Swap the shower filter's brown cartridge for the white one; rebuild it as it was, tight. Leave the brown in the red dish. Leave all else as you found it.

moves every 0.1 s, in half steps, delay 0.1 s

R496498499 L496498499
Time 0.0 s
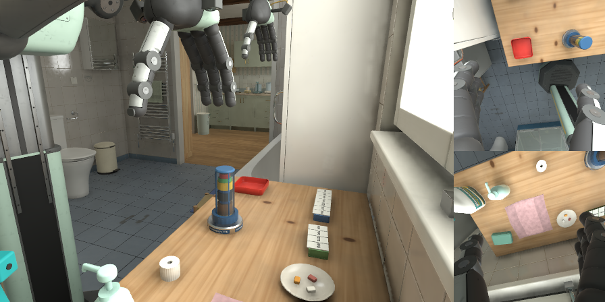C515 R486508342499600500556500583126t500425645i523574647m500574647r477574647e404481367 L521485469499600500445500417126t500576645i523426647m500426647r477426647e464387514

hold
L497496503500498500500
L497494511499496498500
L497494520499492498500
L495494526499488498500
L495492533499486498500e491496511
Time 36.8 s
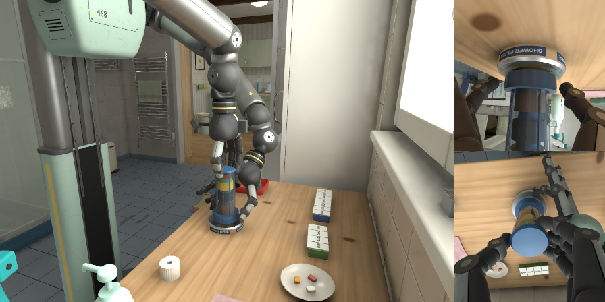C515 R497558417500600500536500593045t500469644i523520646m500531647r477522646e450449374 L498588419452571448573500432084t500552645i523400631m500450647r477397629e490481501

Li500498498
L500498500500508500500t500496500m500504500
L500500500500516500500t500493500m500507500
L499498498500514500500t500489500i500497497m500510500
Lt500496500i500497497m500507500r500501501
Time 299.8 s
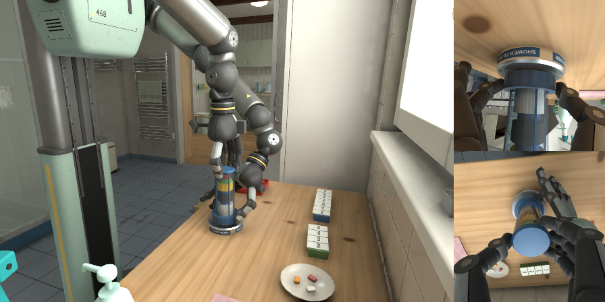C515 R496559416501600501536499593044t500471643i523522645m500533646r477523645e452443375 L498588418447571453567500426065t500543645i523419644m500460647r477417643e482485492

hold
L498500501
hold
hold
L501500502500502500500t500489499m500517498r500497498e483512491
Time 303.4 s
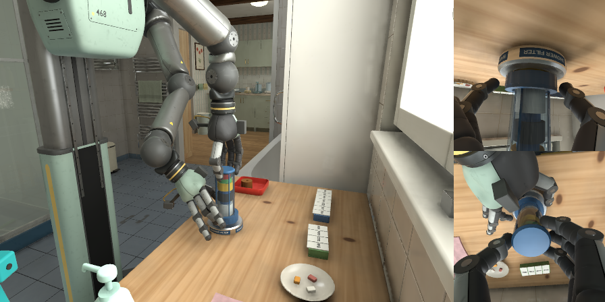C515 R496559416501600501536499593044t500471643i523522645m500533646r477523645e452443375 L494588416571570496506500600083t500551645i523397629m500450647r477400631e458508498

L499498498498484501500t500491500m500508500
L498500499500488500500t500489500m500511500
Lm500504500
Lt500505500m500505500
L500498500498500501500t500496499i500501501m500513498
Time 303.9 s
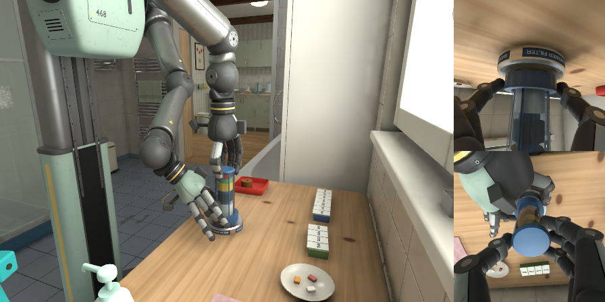C515 R496559416501600501536499593044t500471643i523522645m500533646r477523645e452443375 L494588416571571503497499600068t500545645i523397629m500459647r477400632e456507494

Lt500480497i500505504m500536490r500501500
L501500502500504500500t500463491i500506505m500552478r500503503
L501498504500518500500t500460489i500506505m500554475r500506504
L502498506500538500500t500458488i500506505m500554475r500505504
L505498509500560500500t500462490i500506505m500550478r500505504
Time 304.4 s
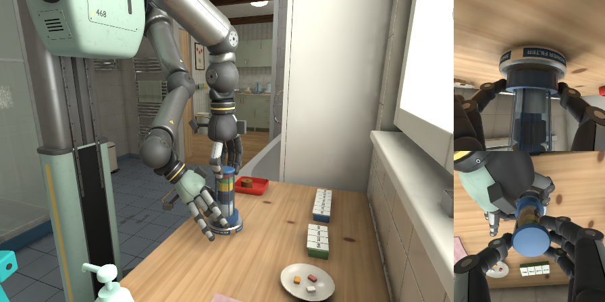C515 R496559416501600501536499593044t500471643i523522645m500533646r477523645e452443375 L494588416571571498503500600064t500545645i523402633m500464646r477405635e458508497

L507498510500580500500t500465492i500507505m500547481r500507504
L511498509499592498500t500468493i500507504m500544484r500504503
L513498509499598498500t500470494i500507504m500541486r500503502
L514498506500602500500t500471495i500507504m500540487r500504502e583440582
L516498504500602500500t500472495i500507504m500539487r500502501e578428550
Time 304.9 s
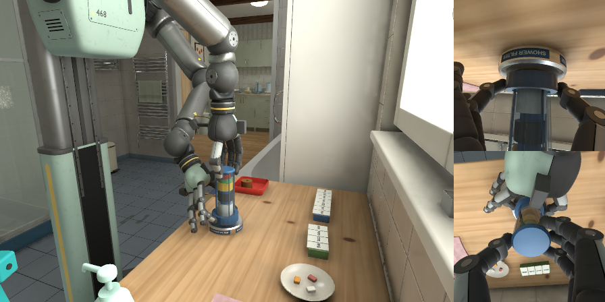C515 R496559416501600501536499593044t500471643i523522645m500533646r477523645e452444375 L494588418552570452569499573064t500545645i523412640m500463646r477411640e478503523

L517498501500602500500i500507504m500539488r500502501
L516498499500602500500r500503501
L515500495502602499500
L515500493502598499500
L512500492500584500500t500472495i500501500r500504502
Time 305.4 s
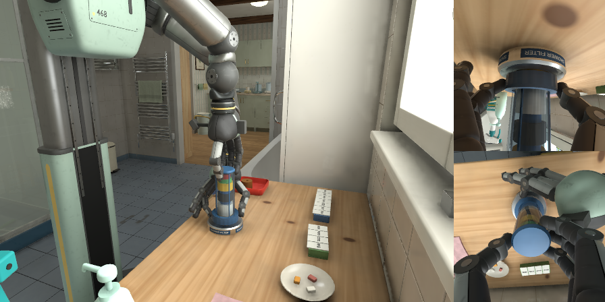C515 R496559416501600500536499593044t500471643i523522645m500533646r477523645e452443375 L496588419491571430599500488064t500544645i523420644m500463646r477417643e494486526

L510500493500572500500i500501500m500540487r500505502
L508500493502562499500
L505500494501548498500i500501500
L503500495499534498500
L501498496499518498500
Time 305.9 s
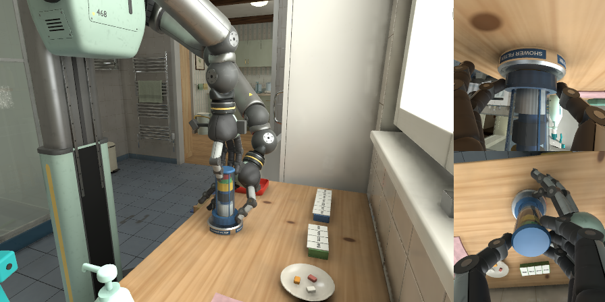C515 R496559416501600501536499593044t500471643i523522645m500533646r477523645e452443375 L497588419451570449572500431064t500544645i523422645m500462646r477422645e488482498

hold
Lt500468493m500546483
Lt500460488m500556473
Lt500473495m500540487
L499500498500504500500t500494500m500510499e471520481
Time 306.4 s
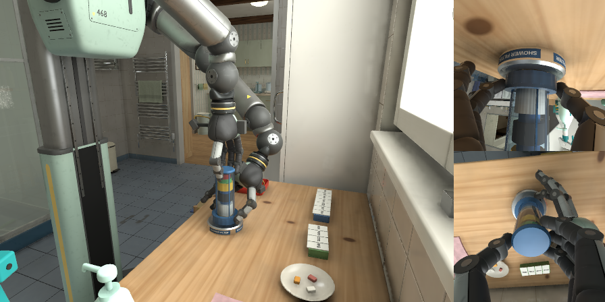C515 R496559416501600501536499593044t500471643i523522645m500533646r477523645e452443375 L498588419447571453567500425064t500544645i523422645m500462646r477423645e483485493

L499500496500508500500t500501500m500500501e455530476
L499498496t500501500m500499500e468522483
L498500501498496499500t500502500e500500500
L496502501498484499500t500502500m500501500
L495498504500476500500t500505501m500499500
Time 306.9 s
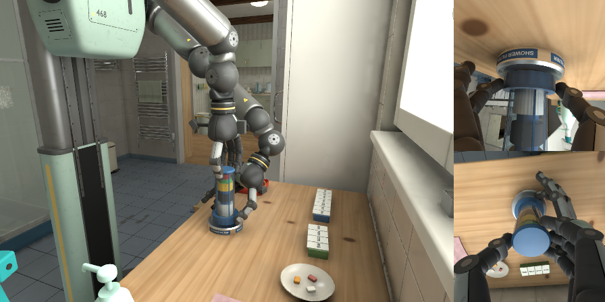C515 R496559416501600501536499593044t500471643i523522645m500533646r477523645e452443375 L498588418446570454565500424069t500545645i523422645m500458647r477423645e478488490

L493496504500466500500t500504500e556488581
L493498504500452500500t500502500e541512611
L493496504500446500500i500497499m500499500r500497499e523528618
L492496502500434500500t500503500i500488494m500496500r500488493
L491498498499418498500t500504500i500486492m500493500r500486492
